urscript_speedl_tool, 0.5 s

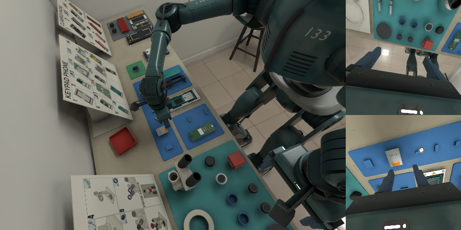R -129 616 366, 1 100 0, -39 0 92, 49. L 176 435 61, 0 100 0, -38 0 93, 110. Base. Camera 665, -13 84 53, 99 15 0

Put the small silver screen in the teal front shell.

speedl(in_tool([0.045, -0.030, 0.014, 0.00, 0.00, 0.02]), a=5) # right
rq_move(142) # right
speedl(in_tool([0.000, 0.000, 0.000, 0.00, 0.00, 0.00]), a=5) # left
rq_move(0) # left
set_base([0.000, 0.000, 0.000])
